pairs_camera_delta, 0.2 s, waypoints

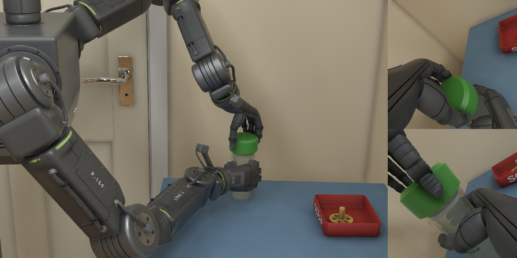R 121 86 1457, 11 -18 98, 99 4 -11, 24, tips 13 17 103, 18 56 104, 4 51 104, -10 58 101, -20 67 91. L 119 29 1406, -2 94 33, -79 19 -58, 59, tips 14 -4 105, 18 -76 105, 3 -77 105, -11 -73 102, -23 -74 92. Base. Camera 1466, 1 -94 -34

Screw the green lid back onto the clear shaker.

R: position x=+0 y=+4 z=+1 rotation rx=-0.3 ry=+0.1 rz=+0.6 grip=-15 thumb thumb_x=-2 thumb_y=+24 thumb_z=-6 index index_x=-1 index_y=-16 index_z=-4 middle middle_x=-1 middle_y=-5 middle_z=-2 ring ring_x=-1 ring_y=-5 ring_z=-2 little little_x=-3 little_y=-2 little_z=+1 | L: position x=-2 y=+0 z=+0 rotation rx=-0.8 ry=+34.4 rz=+11.7 grip=-15 thumb thumb_x=+1 thumb_y=-36 thumb_z=-7 index index_x=+0 index_y=+18 index_z=-1 middle middle_x=+1 middle_y=+11 middle_z=-1 ring ring_x=+0 ring_y=+5 ring_z=+0 little little_x=+0 little_y=+1 little_z=+0 | base forward=+0 left=+0 turn_left=+0.0
